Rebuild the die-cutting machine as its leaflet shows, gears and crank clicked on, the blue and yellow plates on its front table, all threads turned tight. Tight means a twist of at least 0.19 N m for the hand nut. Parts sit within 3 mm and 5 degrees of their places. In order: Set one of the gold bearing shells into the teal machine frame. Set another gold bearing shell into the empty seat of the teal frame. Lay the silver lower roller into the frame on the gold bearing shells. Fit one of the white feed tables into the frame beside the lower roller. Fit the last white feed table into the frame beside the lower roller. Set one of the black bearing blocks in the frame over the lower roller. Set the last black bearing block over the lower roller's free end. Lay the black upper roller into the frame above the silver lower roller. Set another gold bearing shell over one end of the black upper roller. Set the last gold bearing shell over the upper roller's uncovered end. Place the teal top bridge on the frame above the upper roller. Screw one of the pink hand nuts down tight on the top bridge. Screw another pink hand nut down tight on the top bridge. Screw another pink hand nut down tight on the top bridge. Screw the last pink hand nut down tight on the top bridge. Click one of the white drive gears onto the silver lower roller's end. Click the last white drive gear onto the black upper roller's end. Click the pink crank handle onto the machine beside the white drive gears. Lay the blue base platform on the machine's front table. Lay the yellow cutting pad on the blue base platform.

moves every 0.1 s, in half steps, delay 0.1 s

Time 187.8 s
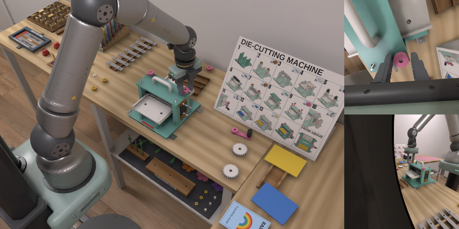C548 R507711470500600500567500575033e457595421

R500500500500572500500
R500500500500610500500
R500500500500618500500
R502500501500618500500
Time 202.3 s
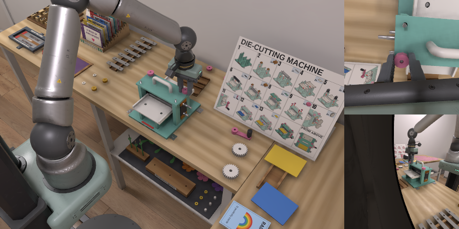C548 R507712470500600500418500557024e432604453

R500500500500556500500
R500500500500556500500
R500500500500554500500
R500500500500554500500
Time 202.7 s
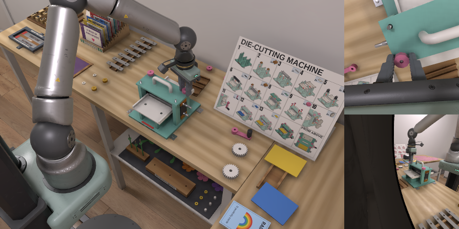C548 R507712470500600500447499585026e430607457

R500500500500550500500
R500500500500530500500
R500500500500510500511
hold
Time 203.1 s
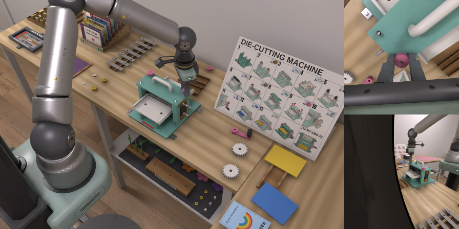C548 R507712470500600501474499596027e428609459

hold
hold
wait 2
R500500500500454500497
R500500500500406500500
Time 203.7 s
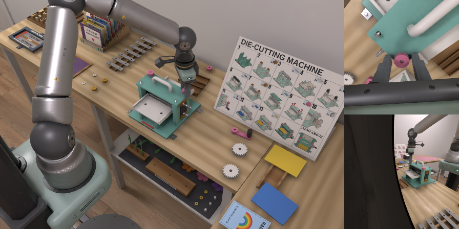C548 R507712470500600500469499595035e429608458

R503500499500392500500
R500500500498392499500
R500500500500392500500
R500500500500400500500
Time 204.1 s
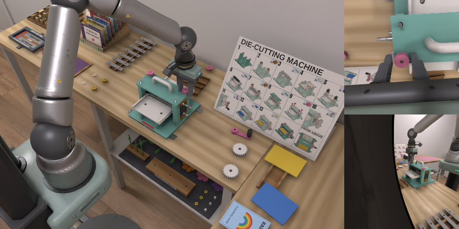C548 R507712470500600499409500542033e435602450

R500498500501438498500
R498498499500478500483
R500500500500498500500
hold
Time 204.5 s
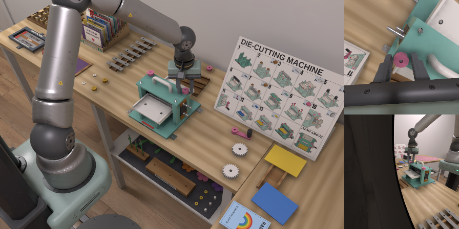C548 R507711469500600500400500504026e436601447

hold
R500502500500506500500
R500502500500524500500e491508514
R500502500500546500500
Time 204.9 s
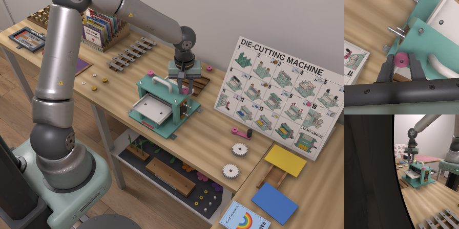C548 R507711469500600500400500507026e435601449

R499502502500558500500
R500502500500560500500
R500502500500558500500
R500502500500556500500
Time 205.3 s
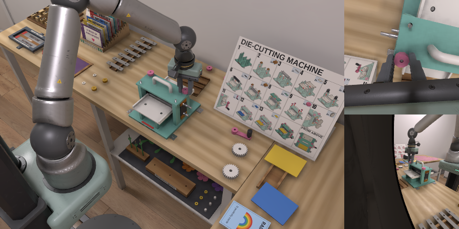C548 R507711470500600500411500546025e433604452

R500502500500554500500
R500502500500558500500
R500502500500560500500
R500502500500556500500
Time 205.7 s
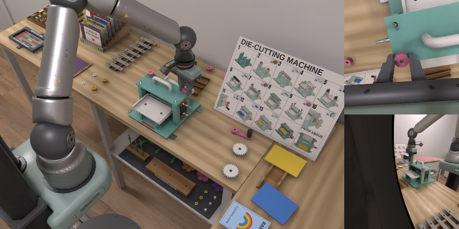C548 R507712470500600500437500578026e430606456

R500500500500534500500
R500500500500512500510
hold
hold
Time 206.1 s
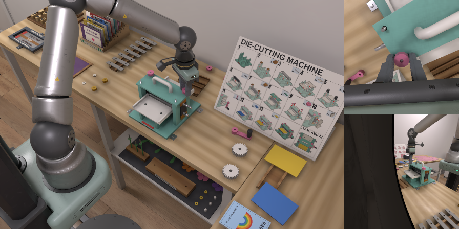C548 R507712470500600500454500589036e429608457

hold
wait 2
R500474500500498500500
R501452503500490500500
R508458521502456496500
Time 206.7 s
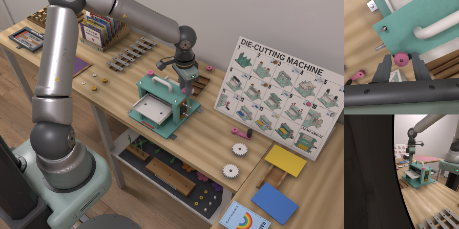C548 R507708470500600500452500588036e428605455

R516478545505422494505
R523496559506406492500
R525510565505402489500
R526520567504400486500
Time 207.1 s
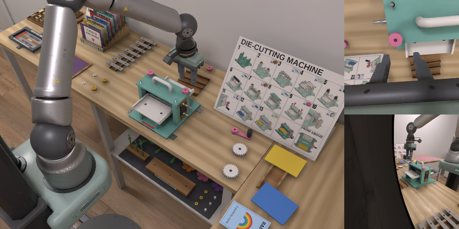C548 R511704480504600504411501546041e433604452

R526524567502398486500
R525526565501398483500
R524528562500400482500
R524526562498400481500e533522509
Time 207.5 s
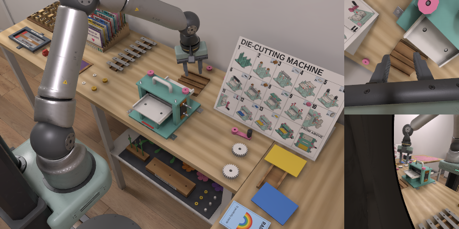C548 R516710495510599511405512470041e442607453

R524528562499400479500e535526510
R524530562497402479500e539526507
R525532560495402478500
R524534562494402475500
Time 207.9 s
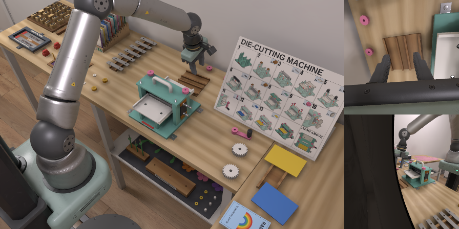C548 R522716509514598517455522413041e450613455

R524534562493402472500
R523534564491402472500
R525538565489402471500
R526540563488406468500
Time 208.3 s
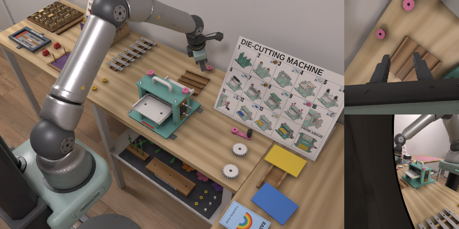C548 R527724523519595523531517407041e460623457

R525540560489414471500
R522542548493442481500
R516540532497474492500
R506524516500492496500
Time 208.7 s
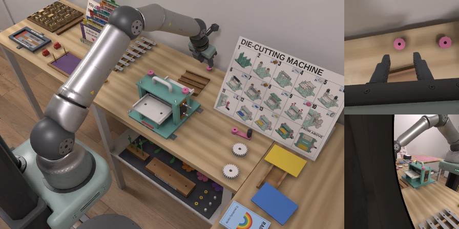C548 R532733534521594528576502436041e467635461

hold
hold
hold
R506518507
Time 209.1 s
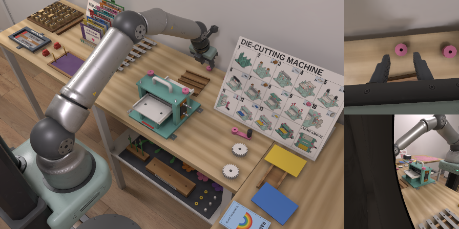C548 R533735536522593528578501437041e466635461

R509536513497502501500
R509540513
R506530510500500500500
R505516504
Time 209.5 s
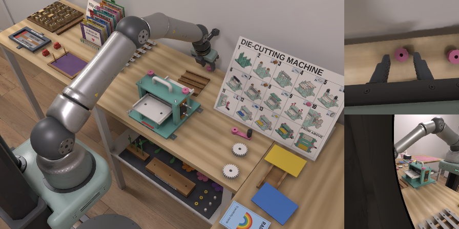C548 R534742538522594527577500436041e468644464

hold
R500500500
R500500500500500500477
hold
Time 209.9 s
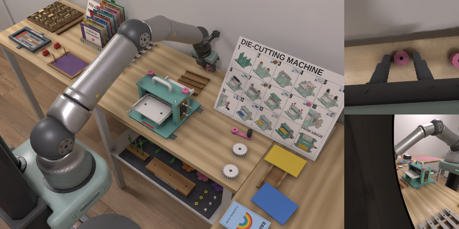C548 R535743539522594527577500436040e469644464

R500500500
hold
hold
R500500500500500500490
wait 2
R498474495496488498500
R492446485490474498500
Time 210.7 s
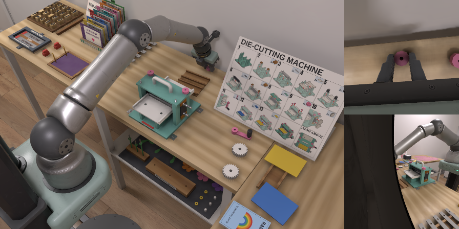C548 R535741538522594527580499439026e469643463

R478426457481448498500
R465422428474424499500
R458422410473410501500
R453430403474404503500
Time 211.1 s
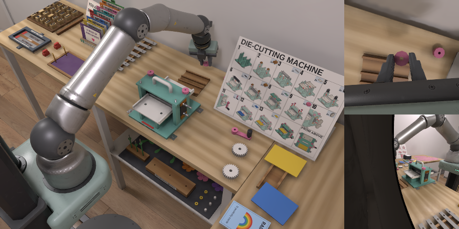C548 R528724524511597520599491488026e469625452

R450436399479402508500
R451438397482402509500
R451442397486402511500
R449446397489400515500e496450429
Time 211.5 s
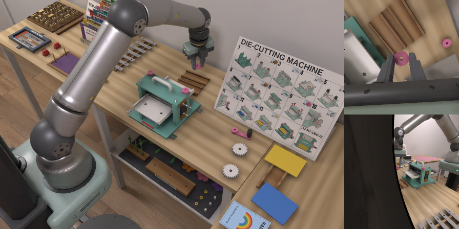C548 R517711502495600508580499560026e470610434

R448448394493400519500
R447452391497402521500
R446458389501404522500
R445468386505406527500
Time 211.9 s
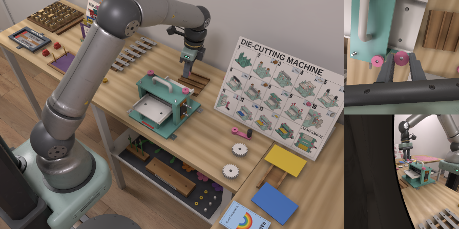C548 R505700478479598496517508598026e468600418

R448490389507412528500
R453514403508424526500
R471536440506454516500
R489544477
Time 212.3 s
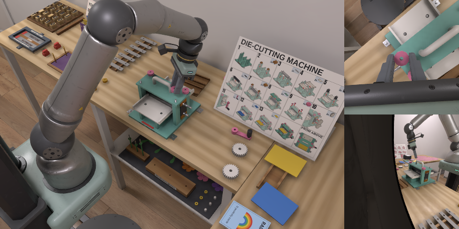C548 R496702458468594487464501593026e468597407

R497530496501498503500
R498512499
hold
hold
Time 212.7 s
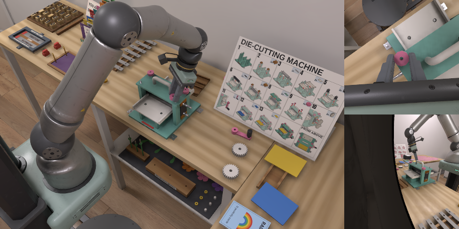C548 R496706458467593487463500593026e470599407

hold
R506500501498500499500
R510502502
R510504502
R508506502501500498500
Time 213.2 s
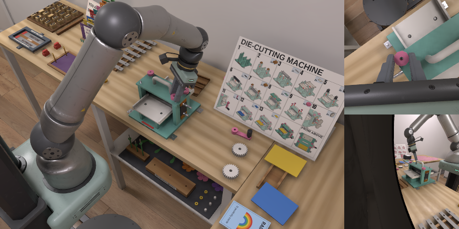C548 R497707458467593486463501593026e471600408

R504508500
R500510500
R500512500
R500512500
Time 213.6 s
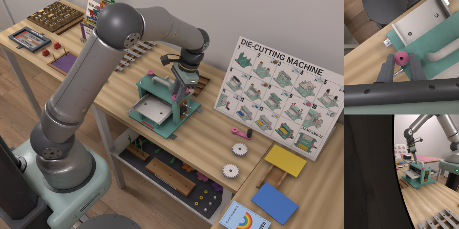C548 R498708458468594487463500593026e472600408

R500506500
R500502500
hold
hold
R500502500500500500510
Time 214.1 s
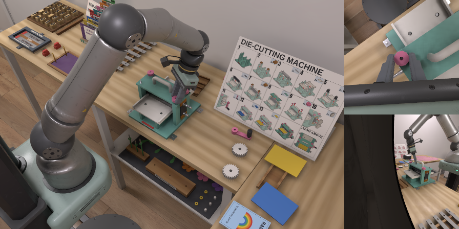C548 R498709458468594487463500593026e472601409

R500502500500500500509
hold
hold
R500500500503500493500
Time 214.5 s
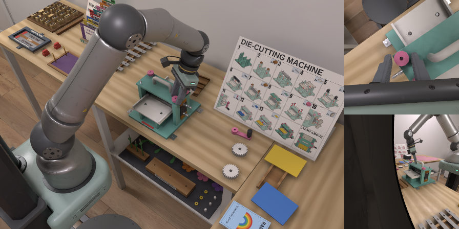C548 R498710458468594487463500593035e472601409

R500504500509500476500
R500504500515500463500
R500504500517500459500
R503504499513518464487
